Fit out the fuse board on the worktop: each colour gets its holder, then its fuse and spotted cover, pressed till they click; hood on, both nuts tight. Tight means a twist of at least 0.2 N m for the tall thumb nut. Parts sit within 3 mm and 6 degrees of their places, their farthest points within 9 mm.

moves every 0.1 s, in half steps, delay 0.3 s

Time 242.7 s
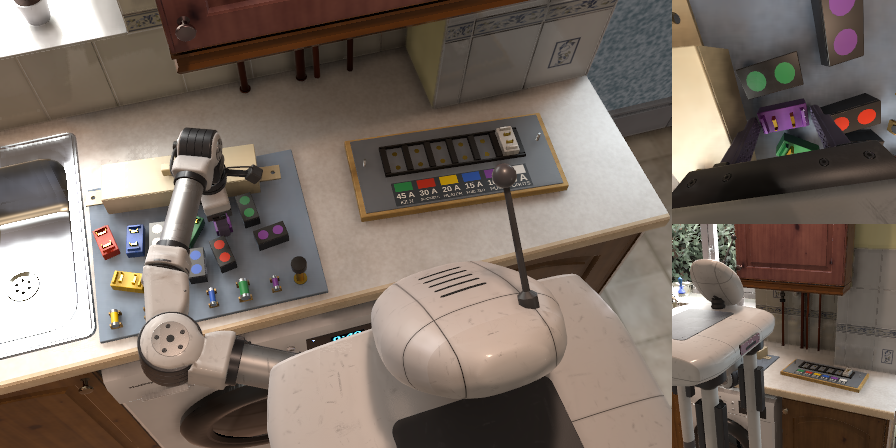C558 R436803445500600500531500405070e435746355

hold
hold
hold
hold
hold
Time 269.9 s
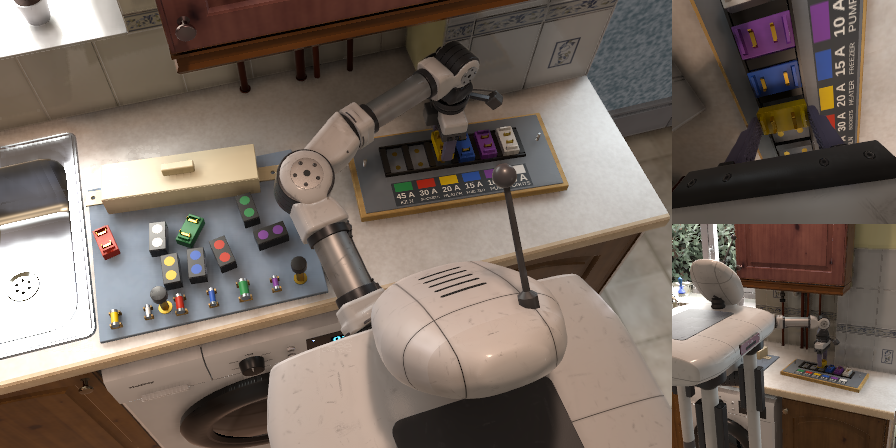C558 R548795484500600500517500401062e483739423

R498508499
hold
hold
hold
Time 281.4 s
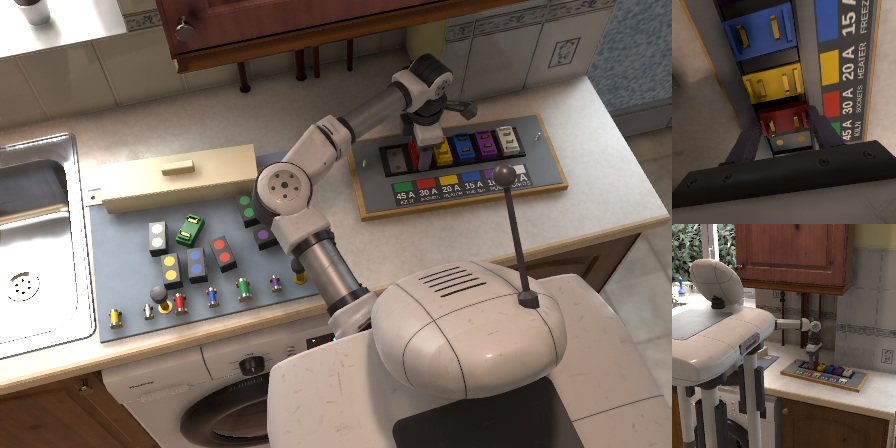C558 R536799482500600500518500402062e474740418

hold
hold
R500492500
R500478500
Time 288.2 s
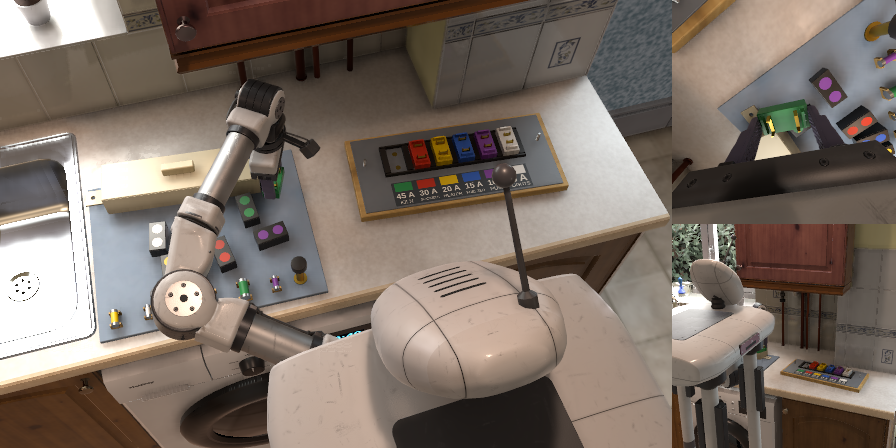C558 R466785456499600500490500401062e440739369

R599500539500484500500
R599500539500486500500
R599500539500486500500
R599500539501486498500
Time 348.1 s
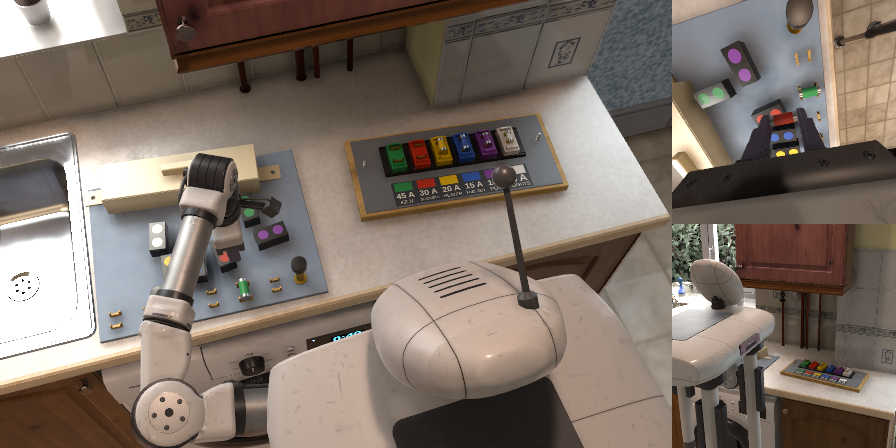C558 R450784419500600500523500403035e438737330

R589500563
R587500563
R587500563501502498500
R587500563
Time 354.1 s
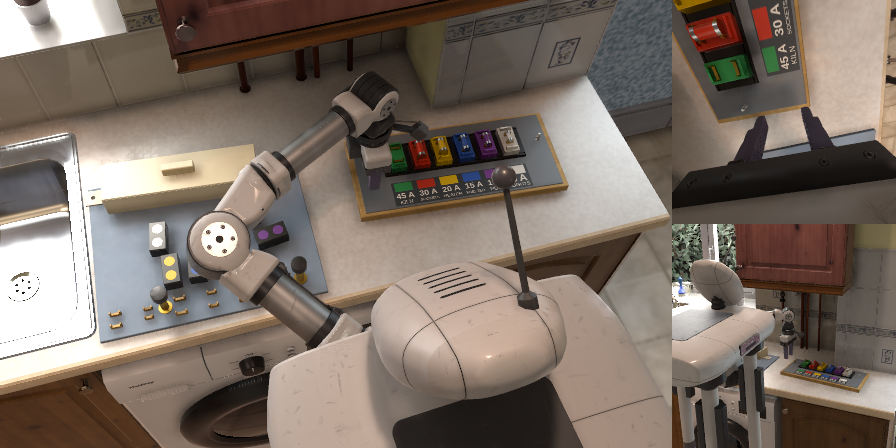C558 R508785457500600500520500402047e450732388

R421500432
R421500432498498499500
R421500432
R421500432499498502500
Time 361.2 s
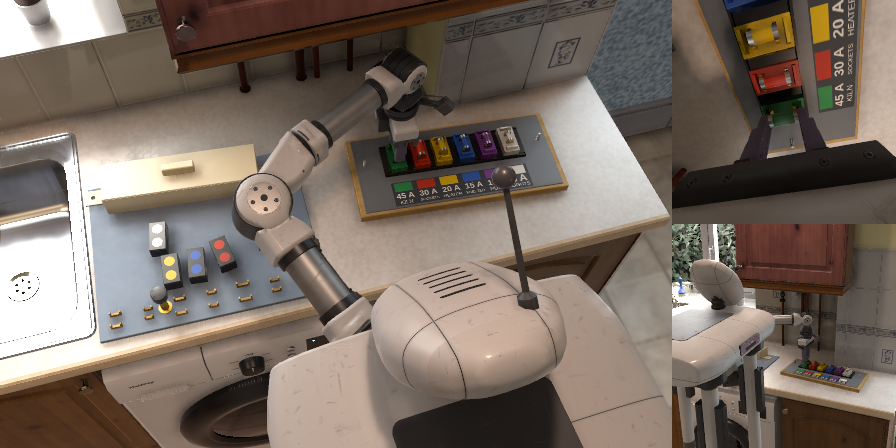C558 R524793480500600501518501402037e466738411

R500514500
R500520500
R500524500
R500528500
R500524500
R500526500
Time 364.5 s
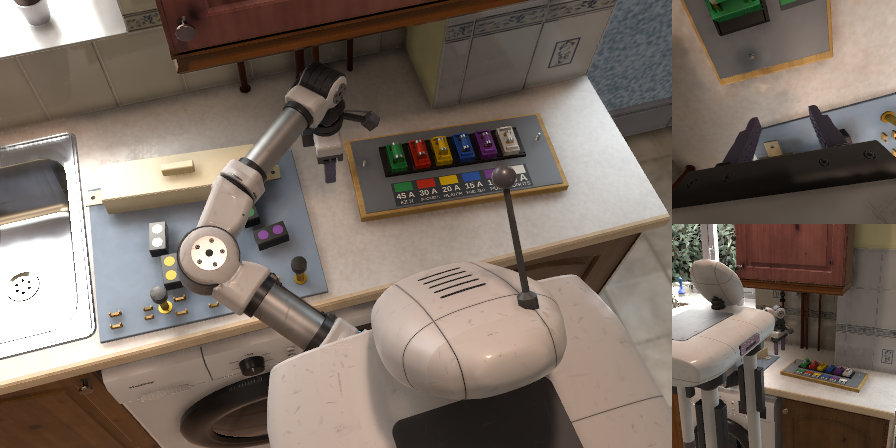C558 R484786464500600500516500401066e445737383

R403500463500502500500
R403500463
R403502463499502502500
R403502463
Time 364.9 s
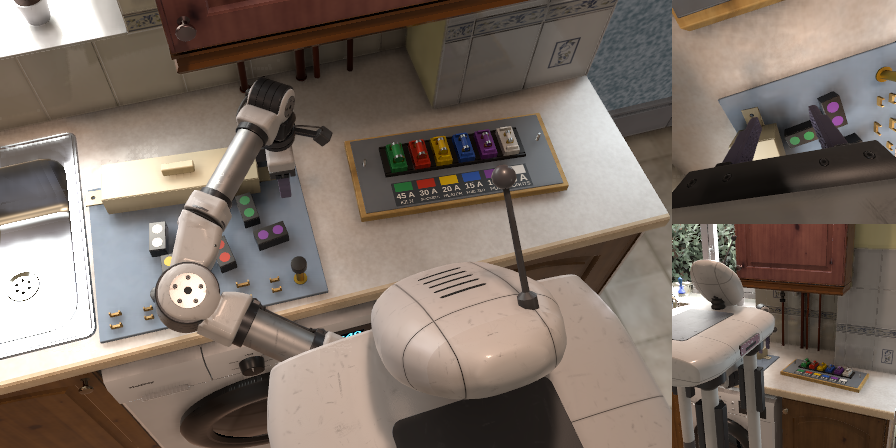C558 R463786455501600500516500401066e440739369

R403500463
R401500463
R401500463500502500500
R403500463
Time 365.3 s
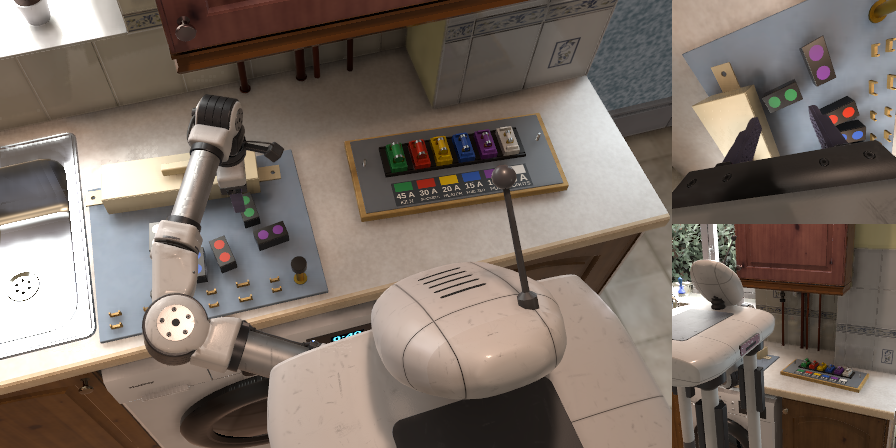C558 R441786447500600500515500401066e437741358

R404504464
R408508465499500502500
R422518470
R442530479
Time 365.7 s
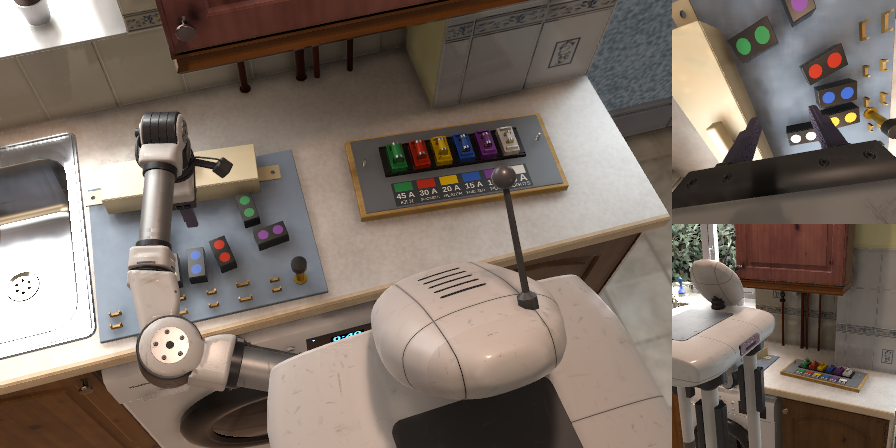C558 R423786440501600500514500401066e436742353

R463536485
R483532494
R494520498
R500508500
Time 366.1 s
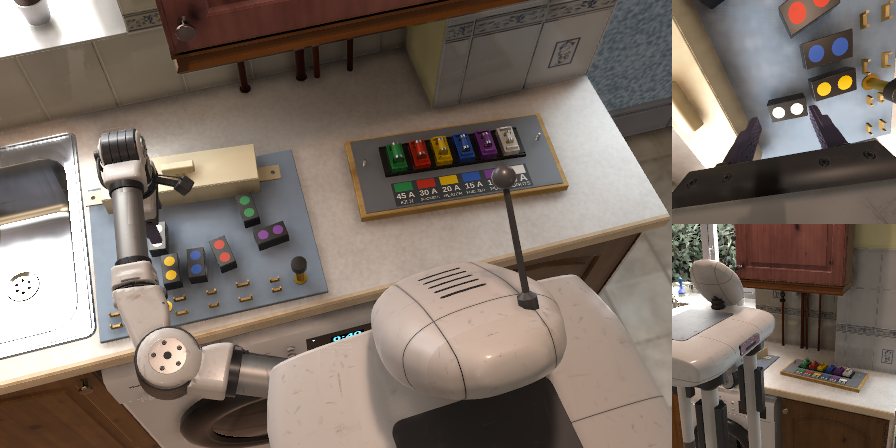C558 R407792433500600500514500401066e435746349

hold
hold
hold
R503512499502502501500
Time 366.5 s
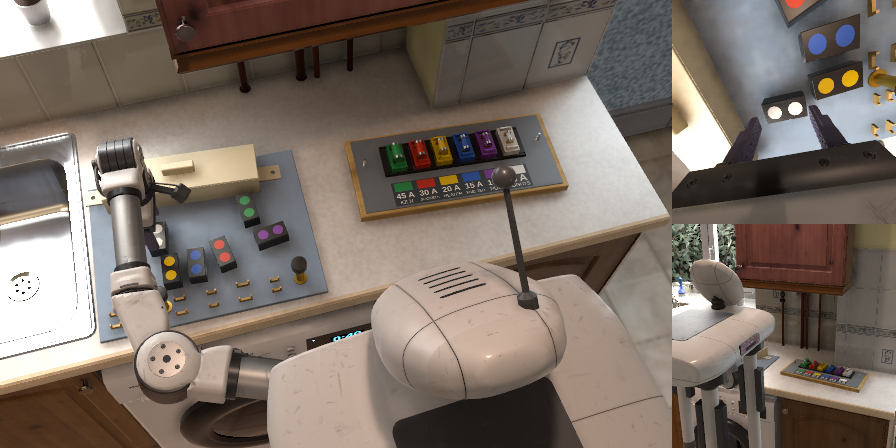C558 R406795433500600500514500401066e435747349

R503522497
R503530497
R501530498
R500524500
R500516500
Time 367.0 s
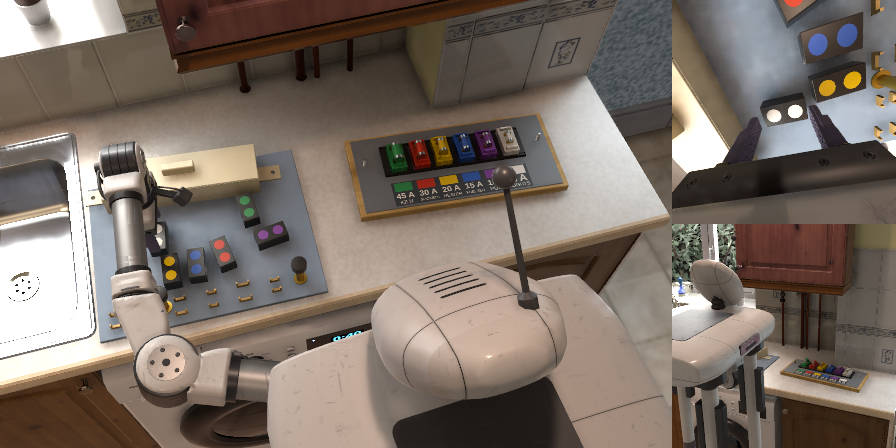C558 R406797433500600500513500401066e434749347

hold
hold
R500500500500500500491
hold
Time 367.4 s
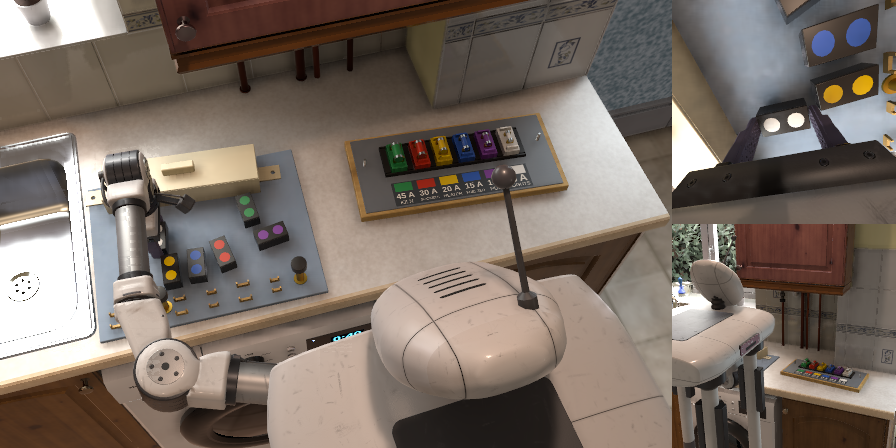C558 R407803432500600500513500401066e434751347

hold
hold
hold
hold
R500500500500500500494
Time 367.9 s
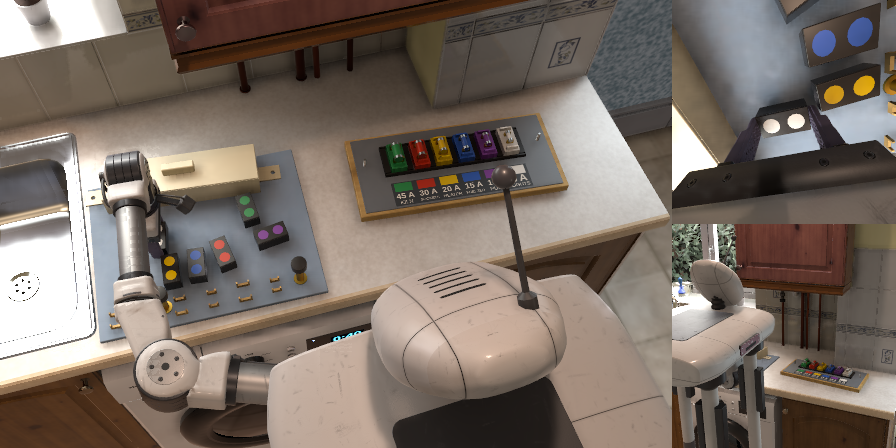C558 R407803432500600500513500401062e434751347

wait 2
R500484500
R500464500
R506438502
R517422506
R544426513
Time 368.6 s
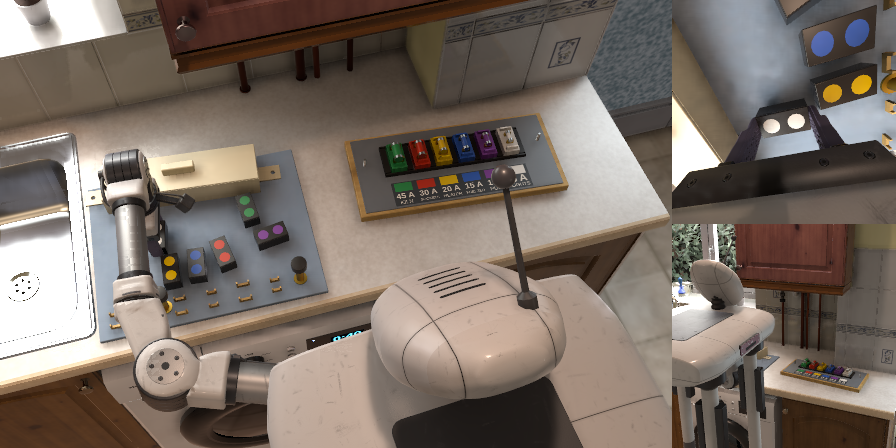C558 R407801433500600500513500401062e434751347

R573442522
R592466528
R601484533
R603496532
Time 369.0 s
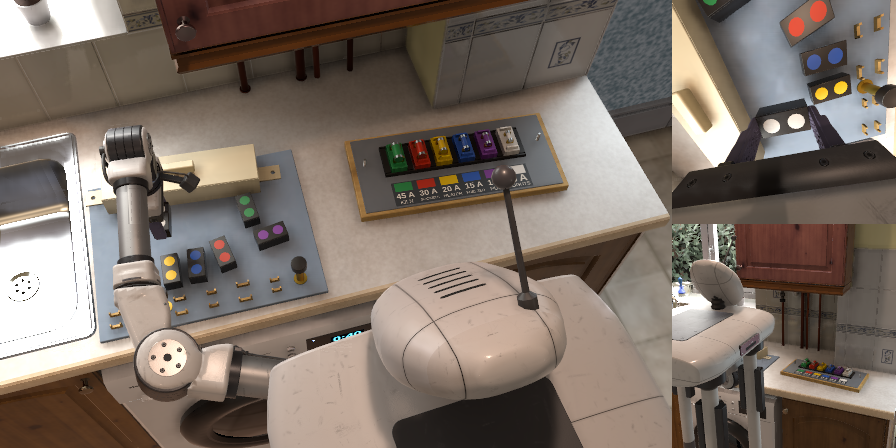C558 R413786434500600500513501401062e435743348

R603500532499498497500
R605500533
R605500533
R603500532
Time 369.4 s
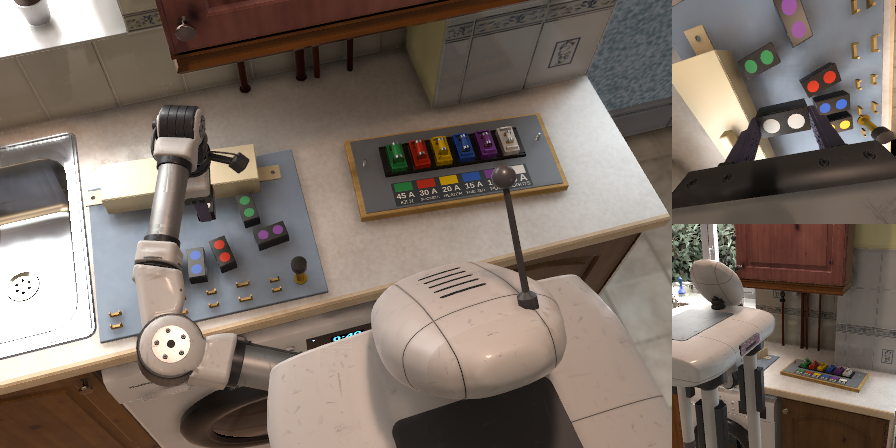C558 R438782443499600500514500401062e437739354

R601500531
R603500532
R603500532500498500500
R603500532
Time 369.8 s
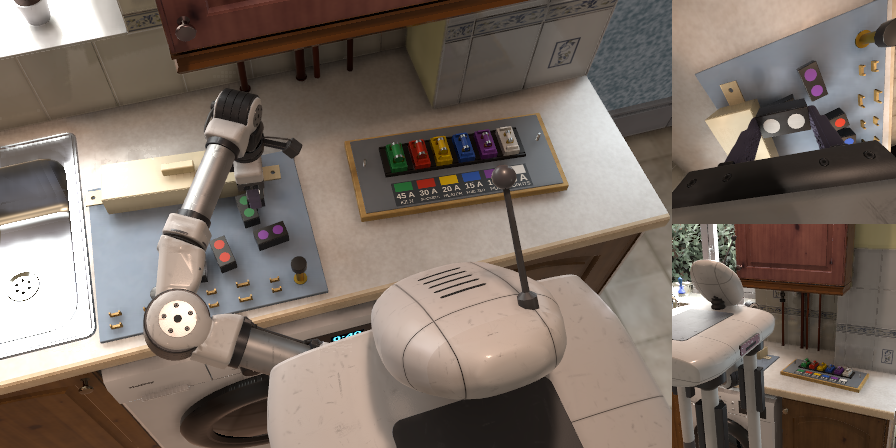C558 R460782450500600500514500401062e439736364

R603500532
R602498534
R602500534
R603500532
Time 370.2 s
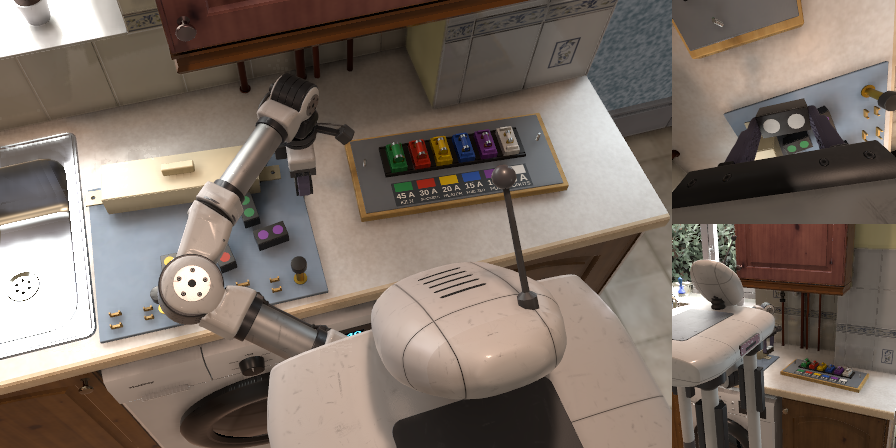C558 R483782457499600500515500401062e444734377

R601500531
R601500531
R603500532501498498500
R602500534
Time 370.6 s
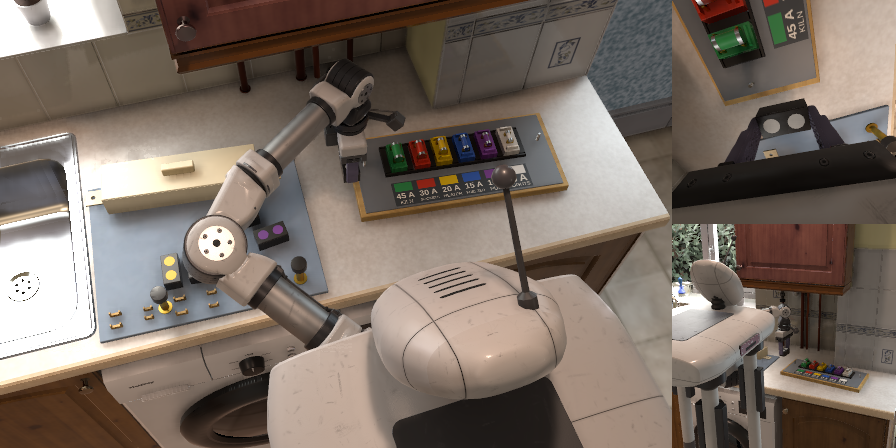C558 R505782465499600500515500401062e453731392

R602500534
R603500532500500500500
R603500532
R603500532
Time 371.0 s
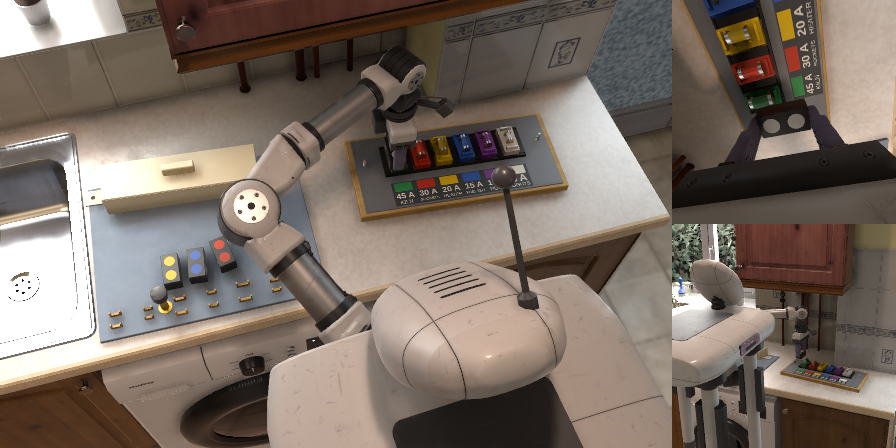C558 R528782472500600500516500401062e466730407

R601500531
R601500533
R602500534
R601502531500498500500
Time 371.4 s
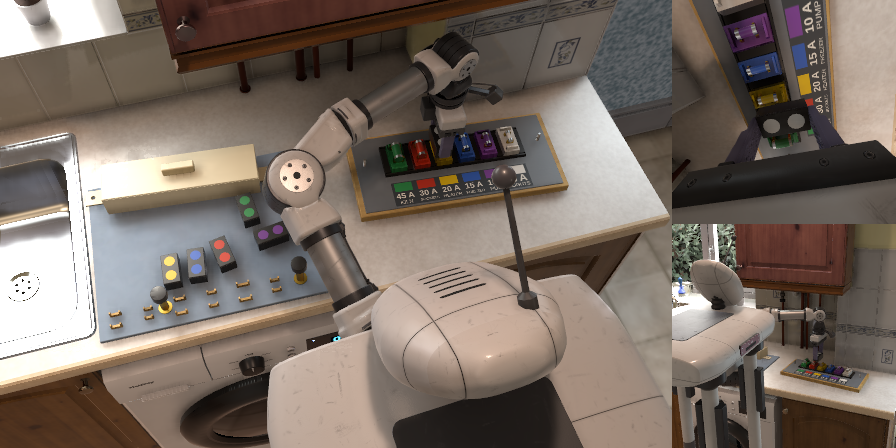C558 R551782480500600500516500401062e484731420

R596504530
R582508527
R565510521
R542514514
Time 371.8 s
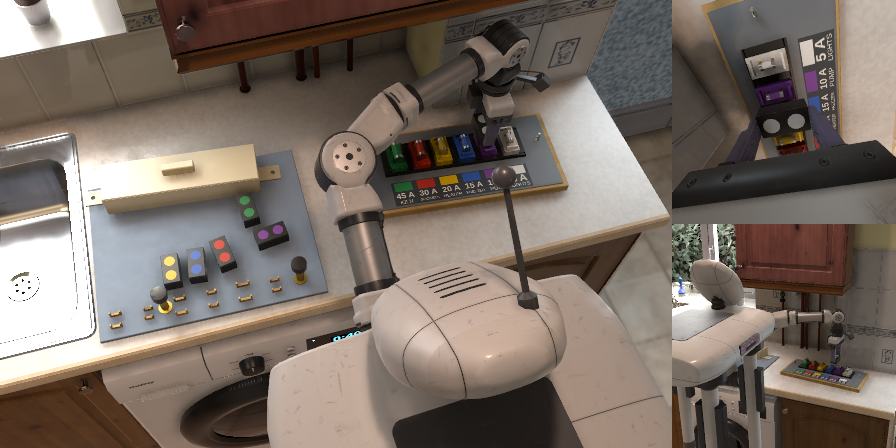C558 R570783486500600499517499401062e499732427

R523518508
R509512503
R502504501
hold
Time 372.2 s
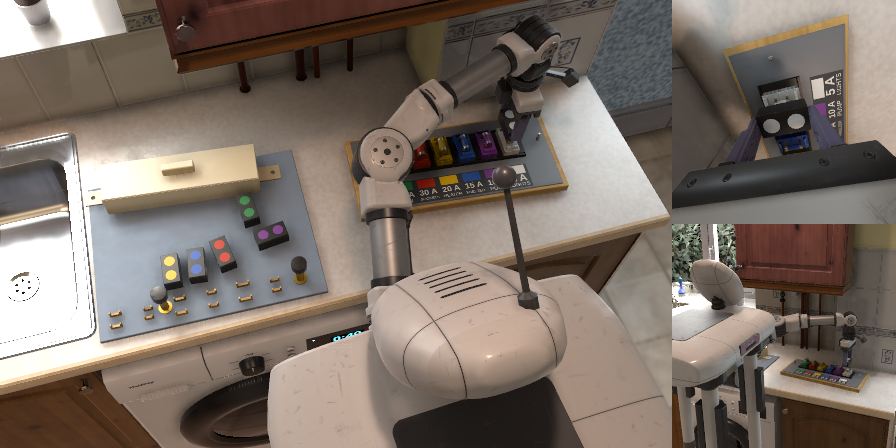C558 R583786490500600500517500401062e515736431

hold
R499510502
R499520502
R500526500
R500528500
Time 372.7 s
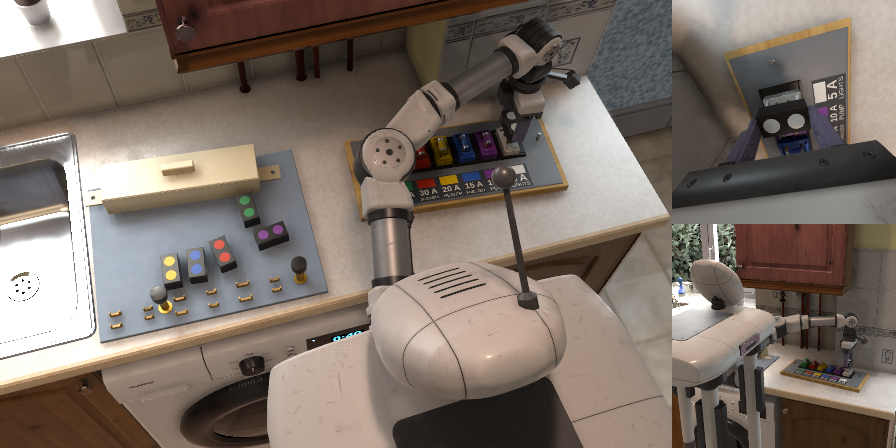C558 R583787490500600500517500401062e515736432

R500524500
R498518499
hold
R500502500
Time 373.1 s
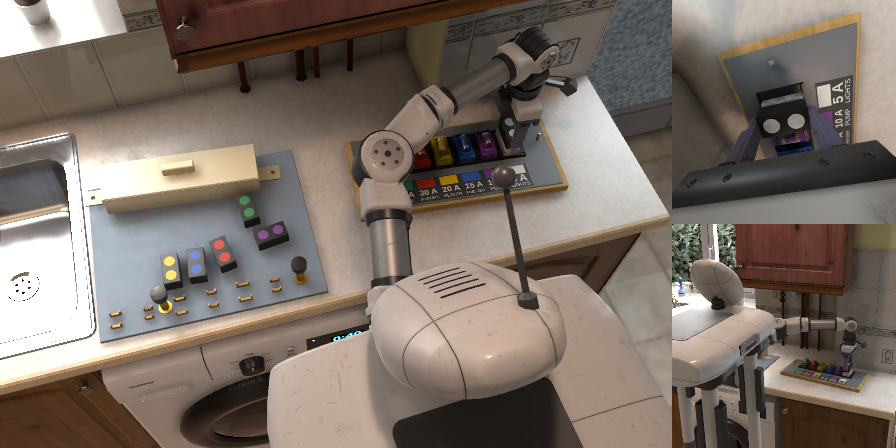C558 R583792491500600500517500401062e515738432

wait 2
R500504500500500500510
R500504500500500500504
R500492500
R500474500
R500468500
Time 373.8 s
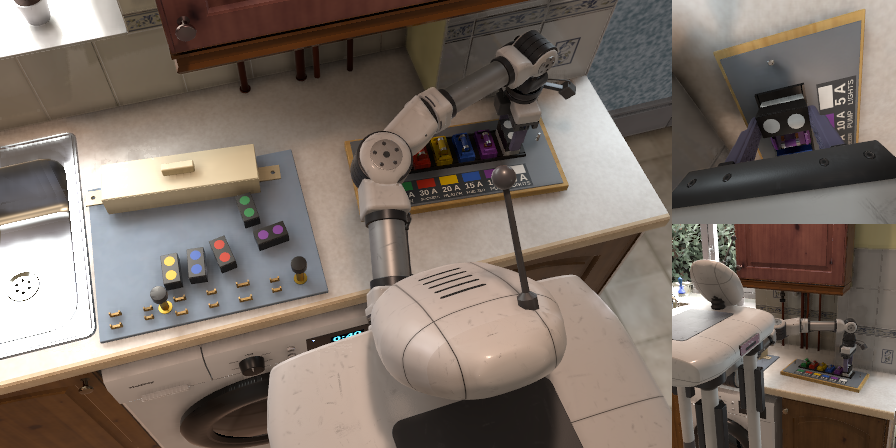C558 R583793490500600500517500401062e514739432

R500480500
hold
hold
R500500500500500500460
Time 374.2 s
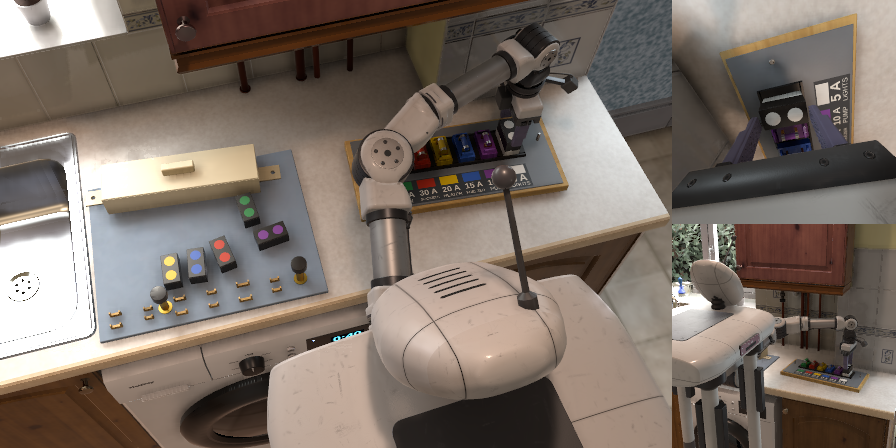C558 R583789490500600500517500401066e515737432

hold
hold
hold
hold
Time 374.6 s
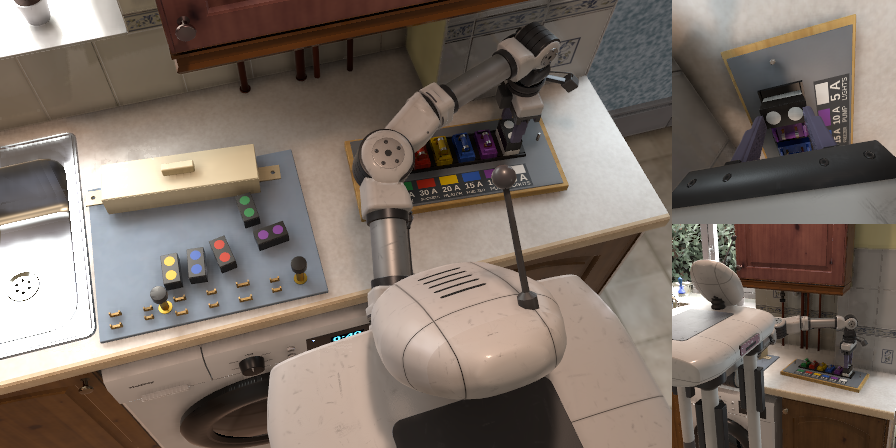C558 R583789491500600500517500401037e515737432

R500506500
R500514500
R500520500
R500526500
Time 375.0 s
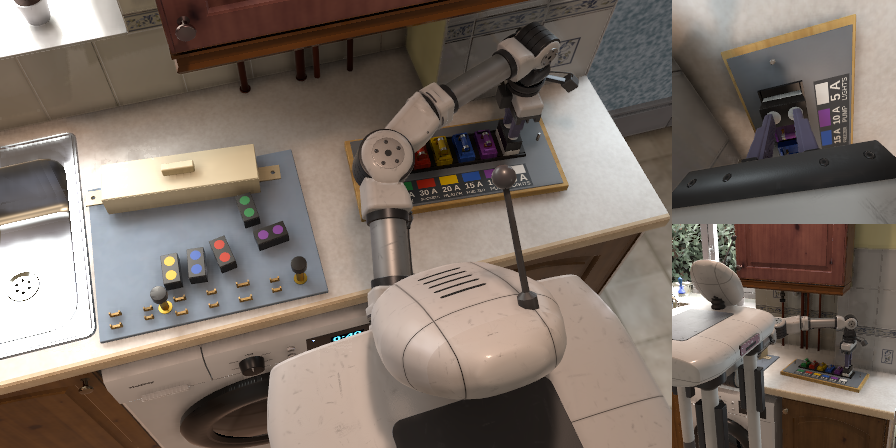C558 R583789491500600500517500401026e515737432

R500534500
R500540500
R500540500
R500540500
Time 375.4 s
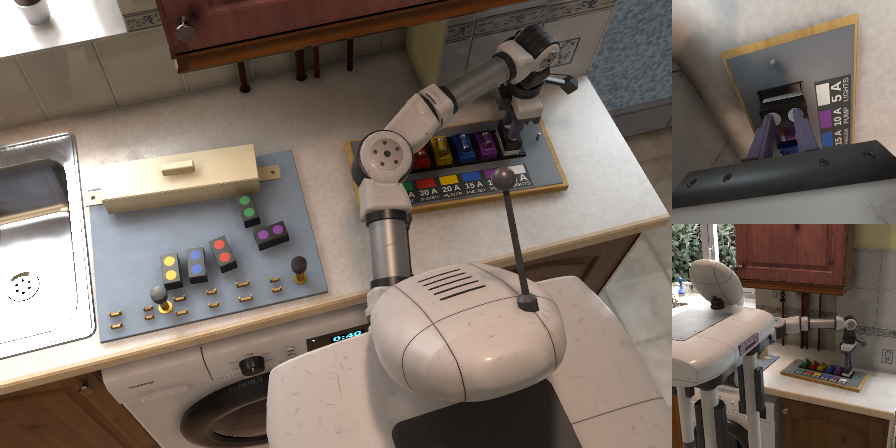C558 R583790490500600501517501401026e515738432

hold
hold
R500524500
R498506499
R484484492497506501500
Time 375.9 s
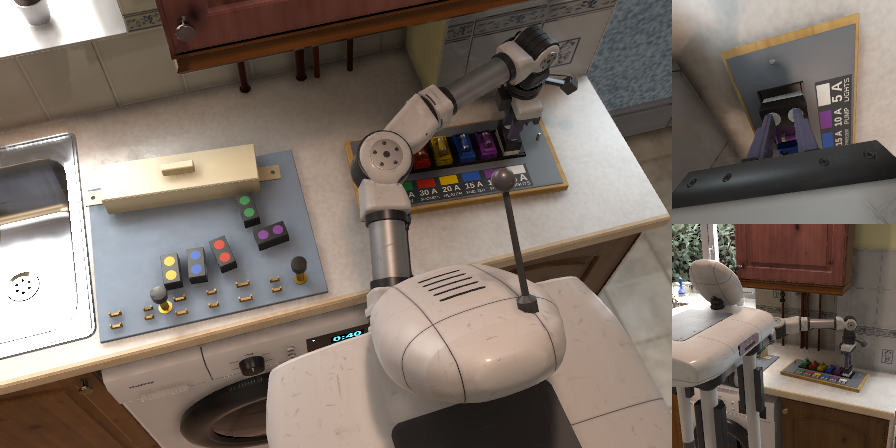C558 R583790491500600501517501402026e515738432

R464466482500510500500
R436468470501516498500
R414486461500520500540
R403498457500524500540e398482464
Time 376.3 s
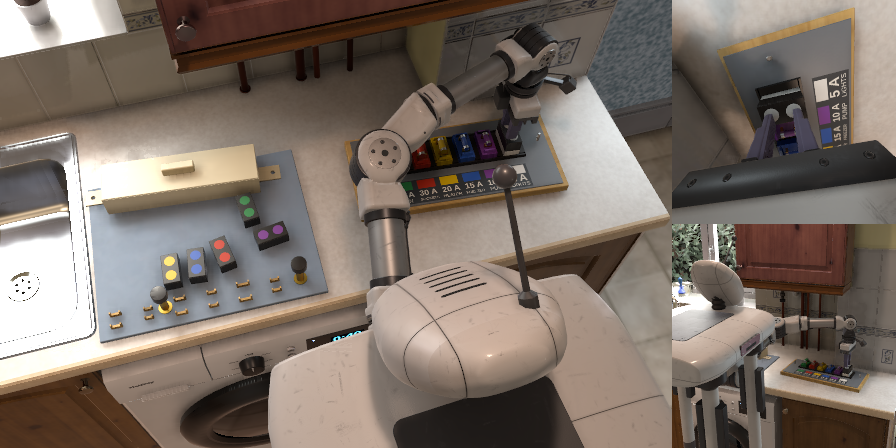C558 R579786489500600500513500401026e511736431

R403498455500526500540
R402498453498528499540
R403500455498532499540
R403502457500534500532
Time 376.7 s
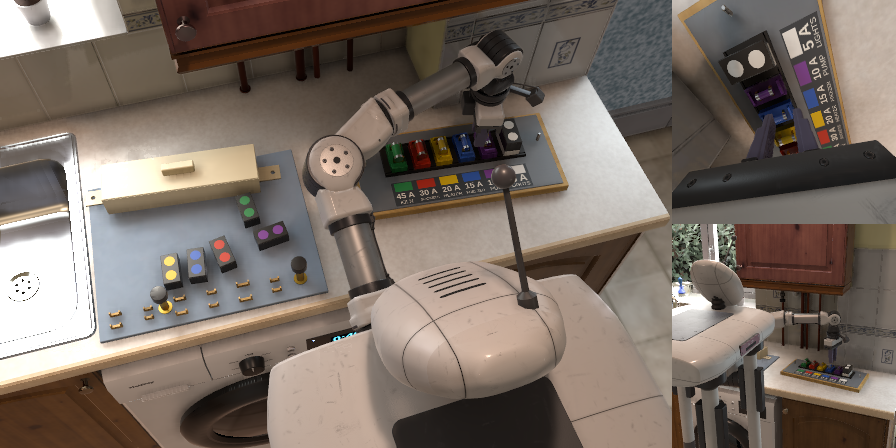C558 R559785480500600501496501400026e489732423

R403500457499534502500
R403500455499534502500
R403500455500536500500
R403500455500536500500
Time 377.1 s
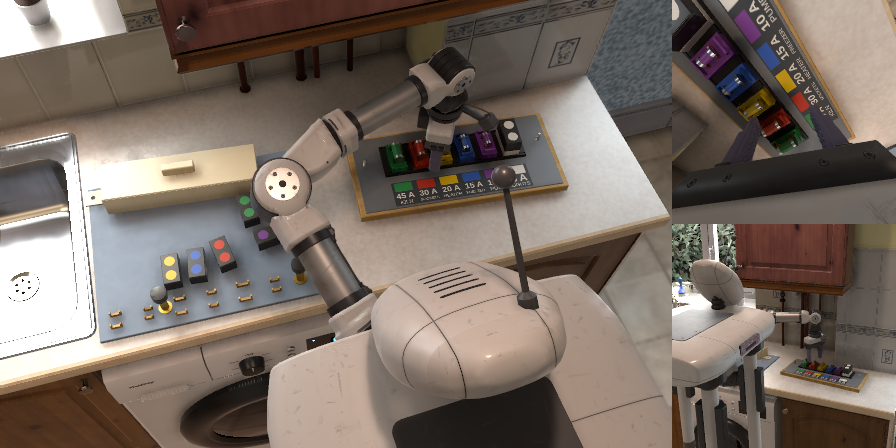C558 R541785471500600501475501403071e474732415

R403500455498536499500
R404500458499536502500
R404502458499534502500
R404500458500534500500
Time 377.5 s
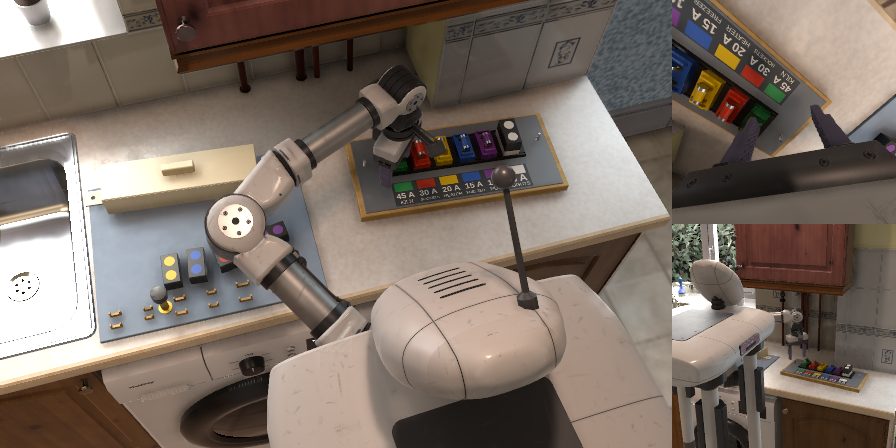C558 R517785460500600501447501415071e454736396

R403500457500534500500
R403500455499532502500
R405500456499530502500e468514418
R404500458500530500500e477490410
